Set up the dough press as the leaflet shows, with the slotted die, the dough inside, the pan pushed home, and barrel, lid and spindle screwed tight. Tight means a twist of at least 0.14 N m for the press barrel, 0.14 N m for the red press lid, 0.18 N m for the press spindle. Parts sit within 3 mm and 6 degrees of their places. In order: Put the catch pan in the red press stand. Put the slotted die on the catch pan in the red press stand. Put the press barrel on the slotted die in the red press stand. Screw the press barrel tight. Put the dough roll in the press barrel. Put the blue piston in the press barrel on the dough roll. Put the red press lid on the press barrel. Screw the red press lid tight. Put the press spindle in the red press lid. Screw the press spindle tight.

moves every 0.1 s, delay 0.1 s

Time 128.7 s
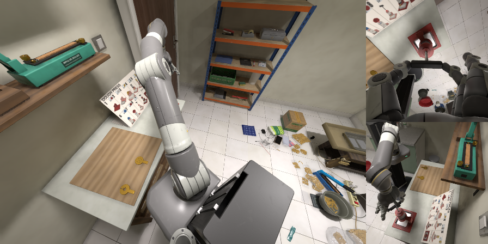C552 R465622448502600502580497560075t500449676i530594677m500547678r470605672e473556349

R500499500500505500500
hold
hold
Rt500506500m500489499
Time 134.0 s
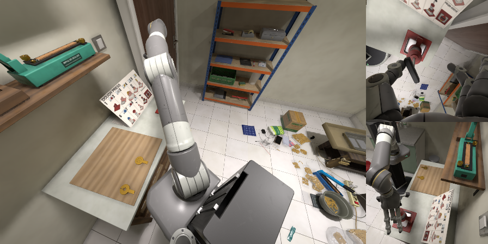C552 R457621459490598514489484598106t500434676i530625657m500563678r470624657e479556351

R496493531515489500500
R511495527514489493500
R521499515509488488500t500502500
R527502501502488485500t500502500
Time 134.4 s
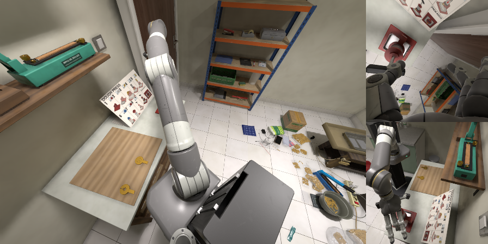C552 R458619471491595531467468589106t500434676i530625657m500563678r470624657e480557352

R524505485494489487500
R516508473489490490500
R505507472488491495500
R497505475489494499500
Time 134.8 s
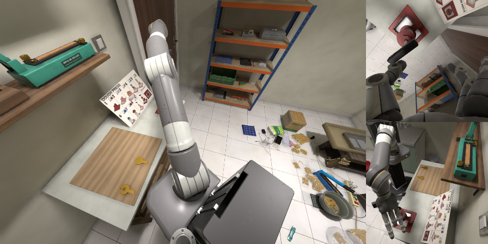C552 R465621462501598519449484585104t500436676i530625657m500563678r470624657e480556351

R503505478490498498500
R509506480490500496500
R506504482492501497500t500499500
R499503486493501500500
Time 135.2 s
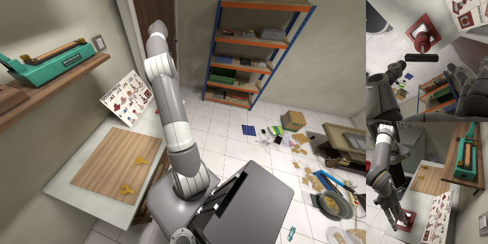C552 R467624454504600507447496585104t500435676i530625657m500563678r470624657e479556351

R492501490495501503500
R490500495497501504500
R494500498498501502500
hold
